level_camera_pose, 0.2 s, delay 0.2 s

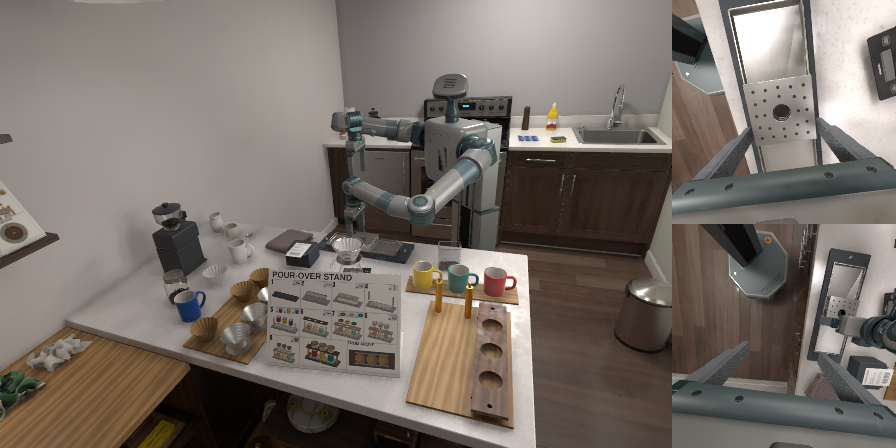R 47 623 1784, 0 100 0, -43 0 -90, 128. L 15 865 1575, 0 100 0, -43 0 -90, 117. Base. Camera 923, -4 45 89, 100 10 0
R512656696500600500457500410128 L504716644500600500457500410117 B500500500

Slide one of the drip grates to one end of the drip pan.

R512653696500600500457500410128 L510707641500600500457500410123
